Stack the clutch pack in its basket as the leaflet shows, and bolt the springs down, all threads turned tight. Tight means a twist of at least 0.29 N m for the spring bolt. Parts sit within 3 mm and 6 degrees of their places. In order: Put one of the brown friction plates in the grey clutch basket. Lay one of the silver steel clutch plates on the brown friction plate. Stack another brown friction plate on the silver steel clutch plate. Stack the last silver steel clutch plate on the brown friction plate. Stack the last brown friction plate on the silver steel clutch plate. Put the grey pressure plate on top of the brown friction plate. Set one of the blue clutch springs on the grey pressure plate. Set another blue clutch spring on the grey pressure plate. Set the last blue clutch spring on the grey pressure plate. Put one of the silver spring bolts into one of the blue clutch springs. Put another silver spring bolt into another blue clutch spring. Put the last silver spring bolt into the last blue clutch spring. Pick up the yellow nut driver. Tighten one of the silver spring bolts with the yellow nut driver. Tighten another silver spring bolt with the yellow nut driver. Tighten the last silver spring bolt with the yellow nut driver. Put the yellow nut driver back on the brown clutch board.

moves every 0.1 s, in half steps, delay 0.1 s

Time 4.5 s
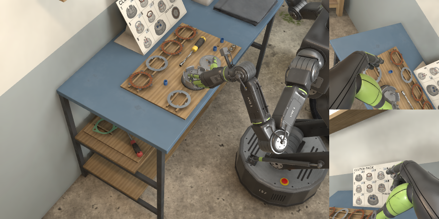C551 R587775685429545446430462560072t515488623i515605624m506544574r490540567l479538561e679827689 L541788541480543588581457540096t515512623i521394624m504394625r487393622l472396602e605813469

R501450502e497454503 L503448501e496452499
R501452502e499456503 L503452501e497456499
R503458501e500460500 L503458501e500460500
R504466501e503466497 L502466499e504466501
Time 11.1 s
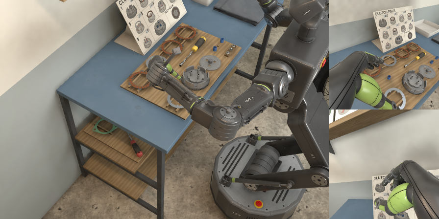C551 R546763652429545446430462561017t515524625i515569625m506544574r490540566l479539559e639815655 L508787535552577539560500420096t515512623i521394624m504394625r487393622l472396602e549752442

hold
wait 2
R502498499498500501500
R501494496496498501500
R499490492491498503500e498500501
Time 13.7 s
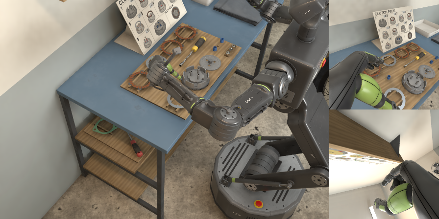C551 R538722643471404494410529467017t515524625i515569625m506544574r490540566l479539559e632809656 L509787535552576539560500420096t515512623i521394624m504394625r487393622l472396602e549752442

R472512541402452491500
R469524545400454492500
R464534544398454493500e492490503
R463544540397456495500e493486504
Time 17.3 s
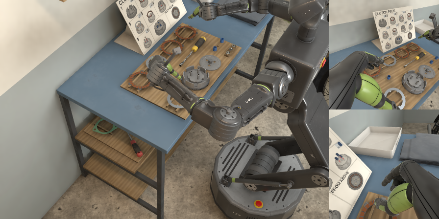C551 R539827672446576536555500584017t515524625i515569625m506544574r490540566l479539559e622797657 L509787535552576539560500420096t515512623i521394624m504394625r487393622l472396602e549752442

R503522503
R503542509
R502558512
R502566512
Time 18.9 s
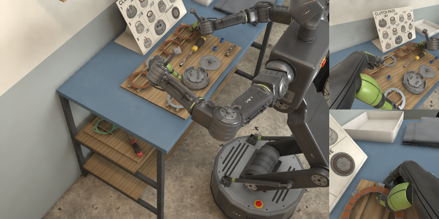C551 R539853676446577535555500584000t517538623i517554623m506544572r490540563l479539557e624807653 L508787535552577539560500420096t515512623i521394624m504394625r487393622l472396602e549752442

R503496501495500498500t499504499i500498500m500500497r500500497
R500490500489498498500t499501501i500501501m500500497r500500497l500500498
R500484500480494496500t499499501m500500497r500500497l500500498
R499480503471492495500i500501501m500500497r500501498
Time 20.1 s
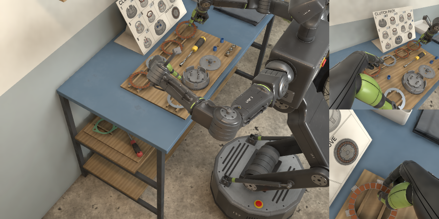C551 R537845674454586477545544578000t516541623i517554625m506544567r490542559l478540553e624798657 L509787535552577539560500420096t515512623i521394624m504394625r487393622l472396602e549752442

R498484501466490495500t500499500i500500499m500500502r500499501
R498484501468490494500t499496500i499503500r500499504l500500503
R498484501470492493500t499494501i499505501m500500502r500500504l500500503
R498484501471492495500m500500502r500501504l501499505
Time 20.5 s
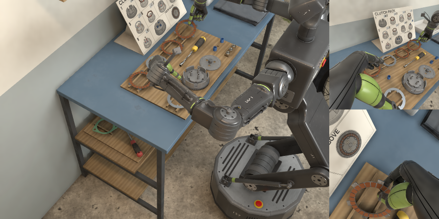C551 R536841674460579454542560568000t515537624i516557625m506544569r490541563l478540556e618793656 L509787535552577539560500420096t515512623i521394624m504394625r487393622l472396602e549752442

R500490500478494497500t500497501m500500502r500500502
R500492500487496498500m500500502
Rm500500502r500499501
Rm500500502
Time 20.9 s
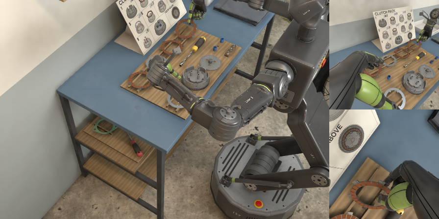C551 R536839673464574443541567562002t515534625i516559625m507544572r490541565l479539560e614790654 L508787535552577539560500420096t515512623i521394624m504394625r487393622l472396602e549752442

Rm500500502r500499501
Rm500500502
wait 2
R505498502496500501500
R508498506491500505500
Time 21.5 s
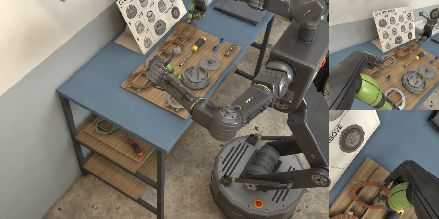C551 R536840673463574444541567562002t515534625i516559625m507544574r490540566l479539560e614791654 L509787535552576539560500420096t515512623i521394624m504394625r487393622l472396602e549752442

R509496508486500509500
R510494509483500512500
R510494509485500512500
R509496508490500508500t500506500i500495500
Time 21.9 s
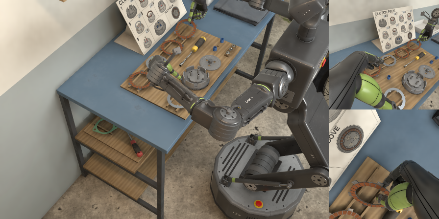C551 R537839674459566437537575555002t515534625i516559625m507544574r490540566l479539560e616791655 L509787535552576539560500420096t515512623i521394624m504394625r487393622l472396602e549752442

R506500504495500504500
R505502502t500506500i501494500
R504502501t500505500i501494500
R502498499t501504498i501495498l500500499
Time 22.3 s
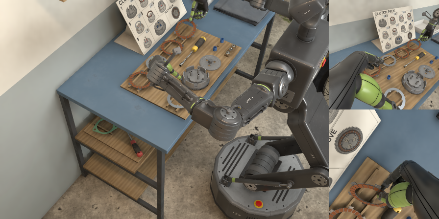C551 R538839675457562434534579552000t515539625i516556626m507544574r490540566l479539560e617792656 L509787535552577539560500420096t515512623i521394624m504394625r487393622l472396602e549752442

R499482496497500503500t501509496i502491496m500500497r500500498l500500498
R495460487493500504500t501513495i502489495r500500497l501500497
R491438474489500506500t501515495i501493496m500500497r500500497
R490426459488498508500t502514496m500500497r500500497l501501497
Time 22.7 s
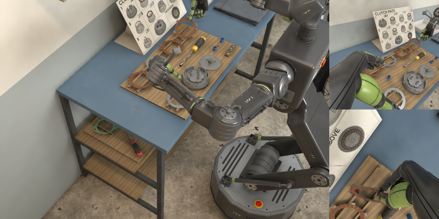C551 R537835674456559433533580550000t515538625i517551625m507544572r490540564l479539558e617791656 L509787535552576539560500420096t515512623i521394624m504394625r487393622l472396602e549752442

R495440436489496506500t502514495m500500497r500500497e513500508
R505462416492492503500t502511496i502490496m500500497r500500497l500500498
R512480401494490502500m500500497r500500497l500500498
R514488394494490502500
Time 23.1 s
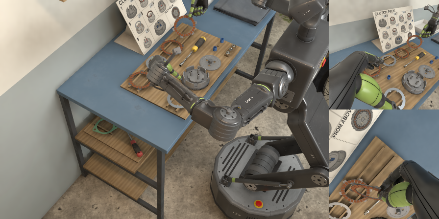C551 R535822658456553427528585545000t515541624i516554625m507544568r490540560l479540555e621793658 L509787535552576539560500420096t515512623i521394624m504394625r487393622l472396602e549752442

R515492391494488500500m500500497r500501497l500501498
R515492391494488502500
R515492389494488502500m500500497l500501498
R515492389494488500500
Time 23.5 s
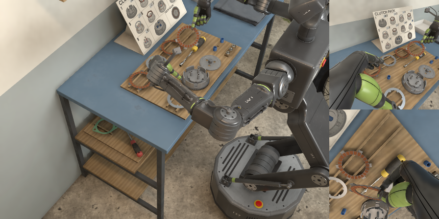C551 R538821634462550422523587544000t515541624i517554625m507544565r490541557l478541552e622801655 L509787535552576539560500420096t515512623i521394624m504394625r487393622l472396602e549752442

R515496391496488499500m500501498r500501499l500501499
R516498393496488501500
R515500391496488501500
R514506398496490499500r499502499
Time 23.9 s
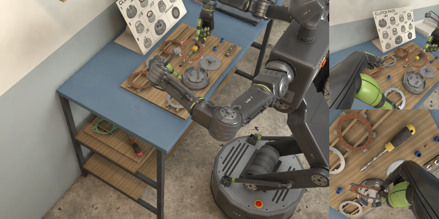C551 R541820613468548418520588544000t515541624i517554625m507545562r490542556l478542551e620805652 L509787535552576539560500420096t515512623i521394624m504394625r487393622l472396602e549752442

R512516418496492499500e486518477
R508526444496494501500
R505528473
R504524494
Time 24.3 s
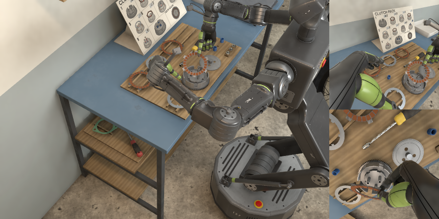C551 R543825594473546415517589543000t515541624i517554625m507545562r490543556l478542551e618810646 L509787535552576539560500420096t515512623i521394624m504394625r487393622l472396602e549752442

hold
R503502503
R503498501500498500500t503510496
hold
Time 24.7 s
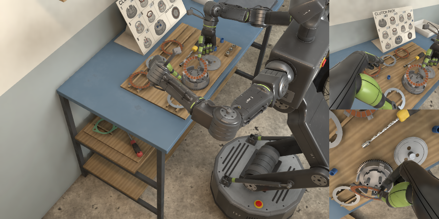C551 R543827594473546415517589542000t515541624i517554625m507545562r490543556l478542551e618811646 L509787535552577539560500420096t515512623i521394624m504394625r487393622l472396602e549752442

R502498499500500500500
hold
hold
R504500499498502494500
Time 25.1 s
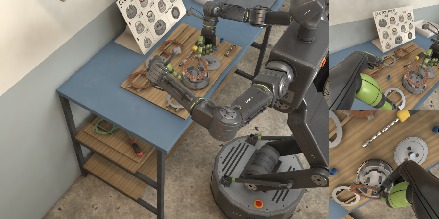C551 R543827594473546415517589542000t515541624i517554625m507545562r490543556l478542551e618811646 L509787535552576539560500420096t515512623i521394624m504394625r487393622l472396602e549752442

R503506497497504486500
R502514495495504480500
R504520492495504479500
R504526494494504487500
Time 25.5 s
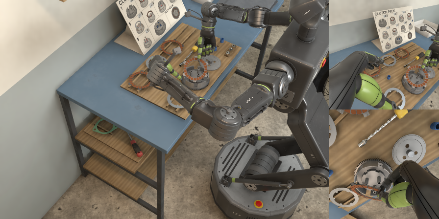C551 R543829593476546415526588540000t515541624i517554625m507545562r490543556l478542551e616811645 L509787535552577539560500420096t515512623i521394624m504394625r487393622l472396602e549752442

R504530499
R505528502498500501500
R505524502500500500500
R504518505511500496500
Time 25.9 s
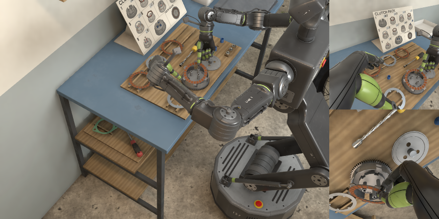C551 R544836592477545414532587537000t515541624i517554625m507545562r490543556l478542551e617814643 L509787535552577539560500420096t515512623i521394624m504394625r487393622l472396602e549752442

R502512506522500490500
R504506505530500488500e470460506
R503506503532500487500t502507498i501492497e466446512
R503502503528500488500t501502499i500497499
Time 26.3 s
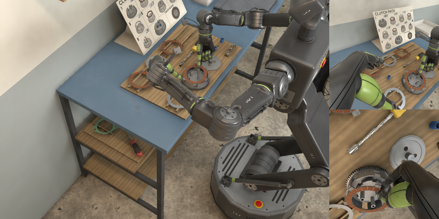C551 R544839594481560422537578551000t515541624i517555626m507545562r490543556l478542551e612806644 L508787535552576539560500420096t515512623i521394624m504394625r487393622l472396602e549752442

R504500501524500490500t500499500i500501500e471464495 L504496501
R503500501520500491500t501496500i500502499e475464496
R502498499515500495500i500502499e478466497
R501498497508500497500e483460506
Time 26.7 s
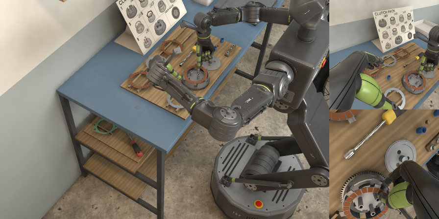C551 R544841594485572433542566562000t515539624i516557626m507545562r490543556l478542551e607801644 L509787535552577539560500420096t515512623i521394624m504394625r487393622l472396602e549752442

Re489446517
Re491438518
R504496501500500500500i500499500e493434515
Re491434510
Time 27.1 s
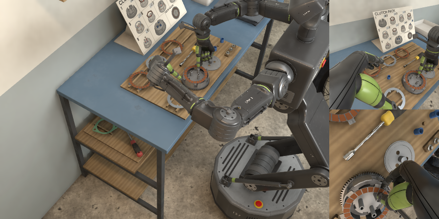C551 R544841594486575435543563564000t516537624i516559625m507545562r490543556l478542551e605787647 L509787535552577539560500420096t515512623i521394624m504394625r487393622l472396602e549752442

Re489434504
Re489436499
Ri500499500e488436496 Le499498503
R503498501e488436489 Le499500503
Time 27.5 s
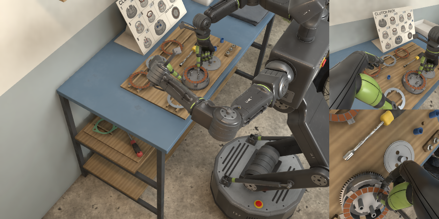C551 R544841594486575435544563564000t516537624i516559625m507545562r490543556l478542551e603772648 L509787535552576539560500420096t515512623i521394624m504394625r487393622l472396602e549752442

R506498506505498496500t500488500i499511500m500500502r500499502l500500502e489448487
R510492518513498494500t500488501i499513500m500499507r500498506l501498505e488460485
R511484520520500491500m500499505r500498504l501497505e485468480
R508474516528502488500i498511501m500499507r500499506l501498505
